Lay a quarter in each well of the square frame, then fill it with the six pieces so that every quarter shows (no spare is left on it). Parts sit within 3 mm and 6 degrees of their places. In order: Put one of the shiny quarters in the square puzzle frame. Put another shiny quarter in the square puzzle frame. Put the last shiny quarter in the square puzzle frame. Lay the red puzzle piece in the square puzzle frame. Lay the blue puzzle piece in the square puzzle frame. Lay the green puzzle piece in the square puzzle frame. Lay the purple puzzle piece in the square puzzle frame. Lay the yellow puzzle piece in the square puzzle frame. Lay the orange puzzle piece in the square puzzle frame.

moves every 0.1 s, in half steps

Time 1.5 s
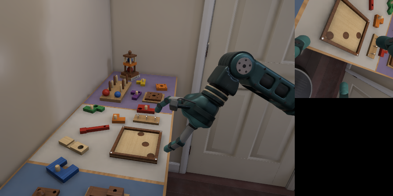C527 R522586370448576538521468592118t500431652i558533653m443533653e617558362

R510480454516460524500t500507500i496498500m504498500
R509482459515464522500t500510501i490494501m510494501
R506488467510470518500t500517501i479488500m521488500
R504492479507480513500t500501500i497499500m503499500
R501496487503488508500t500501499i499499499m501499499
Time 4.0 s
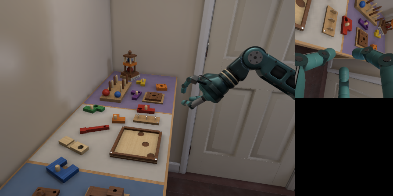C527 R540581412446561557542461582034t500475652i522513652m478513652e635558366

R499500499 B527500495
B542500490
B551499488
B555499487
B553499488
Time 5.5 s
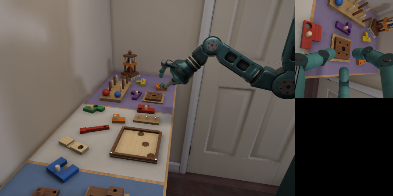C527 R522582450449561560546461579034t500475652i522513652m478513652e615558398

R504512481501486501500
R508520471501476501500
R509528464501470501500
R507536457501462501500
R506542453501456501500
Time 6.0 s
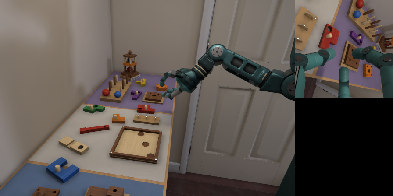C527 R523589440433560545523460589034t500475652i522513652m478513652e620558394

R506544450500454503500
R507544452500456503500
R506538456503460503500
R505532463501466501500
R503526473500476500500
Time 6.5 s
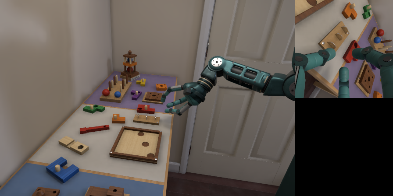C527 R525599428421558520493459591034t500475652i522513652m478513652e621557392

R502520483500484500500
R501510493500492500500
R500502497
hold
R500500500
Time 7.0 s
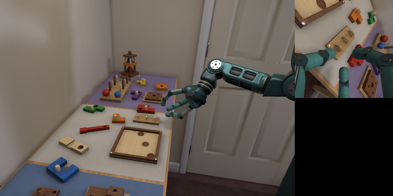C527 R525602425419558514486459590034t500475652i522513652m478513652e620557392

R497502503
R485506505
R468512505
R456518508
R454522508
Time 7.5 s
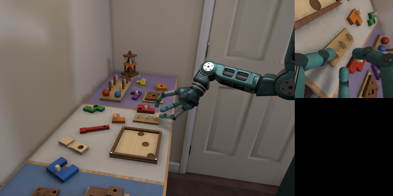C527 R519604426419557514487459590034t500475652i522513652m478513652e616558396

R465522505
R480522503
R490524502
R494522500501500501500
R497514500
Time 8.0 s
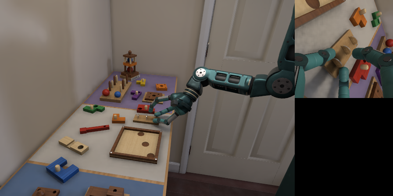C527 R513611427419557514487458590034t500475652i522513652m478513652e612559399

R499508501
hold
hold
Rt500502500i498499500m502499500
Rt500504500i496498500m504498500
hold
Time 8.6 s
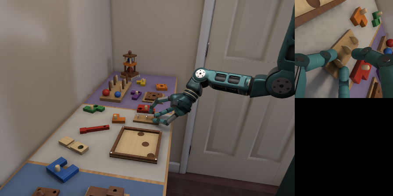C527 R513611427419557514487458590030t500478652i520512652m480512652e611559399

Rt500504500i496498500m504498500
Rt500498500i496498500m499500500
Rt500498500i496498500
Ri496498500
Ri496498500
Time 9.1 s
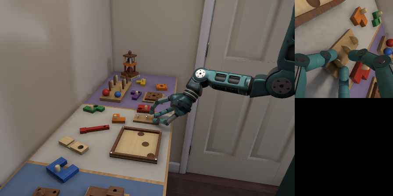C527 R513611427419557514487458590024t500478652i514508652m480511652e611559399

Ri496498500
Ri496498500
Ri496498500
Ri496497500
Ri496497500
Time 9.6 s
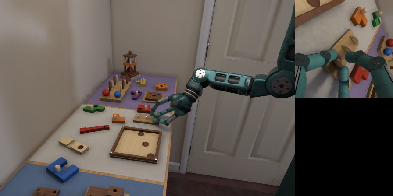C527 R513611427419557514487458590020t500478652i509505653m480511652e611559399

Ri495497500
Ri497498500
Rt500501500i499499498m502499499
Ri499500498m503498499
R500496500i500500499
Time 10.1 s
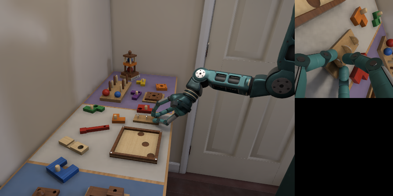C527 R513611427419557514487458590016t500479652i505503651m481511652e611559399

R500492500
R500490500m501499500
R500490500
R499482501t500502500
R499474501
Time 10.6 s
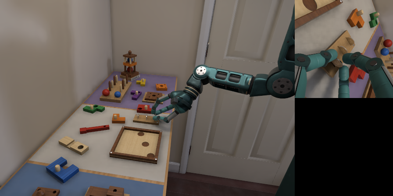C527 R513608427419557514487458590016t500479652i505503651m481511652e612559399

R500468500
R500470500i499500500m502498499
R500480500
hold
hold
hold
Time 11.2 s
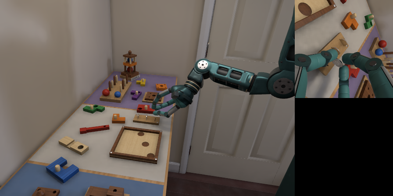C527 R513602427419557514487458590016t500479653i505503651m481511652e612558399

R497498492498504496500
R494496478497508489500
R490494464495516482500
R486494454492522476500
R483496440489528471500
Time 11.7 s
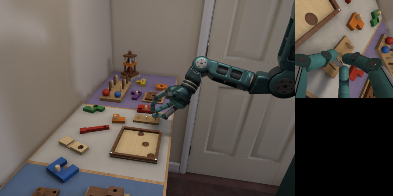C527 R511602420429568521492463593016t500479653i505503651m481511652e612559400

R481496433486532465500
R481498427482534464500
R479498426478536465500
R479498426476538467500
R481498427475536468500
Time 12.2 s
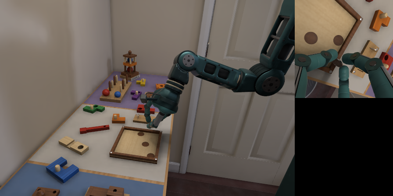C527 R507602403459588526510476597016t500479653i505503651m481511652e595557401

R481500427472536468500
R482502431472534471500
R484506441474530478500
R487510452477524484500
R492514468483516489500
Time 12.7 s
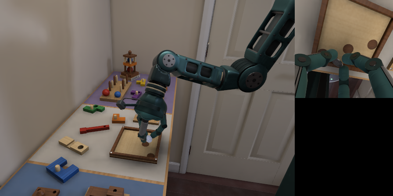C527 R503603383492599510538493592016t500479653i505503651m481511652e580553398

R495514482490510493500
R498510493
hold
R500500500499500501500
hold
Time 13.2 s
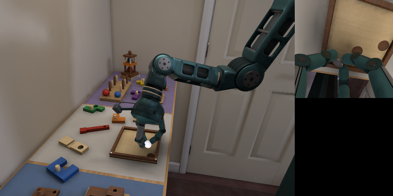C527 R503605380496600506542497591016t500479653i505503651m481511652e578553398

R501502501
R501512501
R501524499
R501526499
R503524500
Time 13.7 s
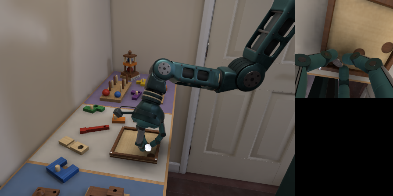C527 R503609380496600506542497591016t500479653i505503651m481511652e579553398

R503518500
R501512499
R500510500
R500508500
hold
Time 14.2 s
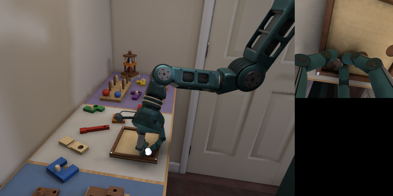C527 R503613380495600506542497591016t500479653i505503651m481511652e579553398

Rm501499500
Rt500501500m501500500
Rt500499500m499500500
Rt500498500i501501500m499501500
Rt500497500i502501500m498501500
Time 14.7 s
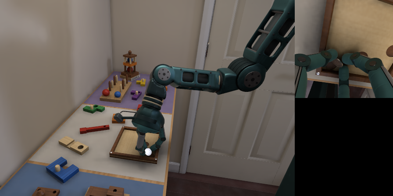C527 R503613380495600506542497591016t500479653i505503651m481511652e579553398

Rt500497500i503502500m497502500
Rt500495500i507504500m495503500
Rt500495500i512507501
Rt500495500i513507501m496502500
hold
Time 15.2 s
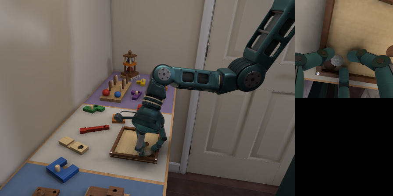C527 R503613380495600506542497591031t500473652i515509652m477513652e579553398

Rm496502501
Rt500500501m499501501
Rt500501500i499500500m501500500
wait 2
R500492500496500496500
R501486499488500492500
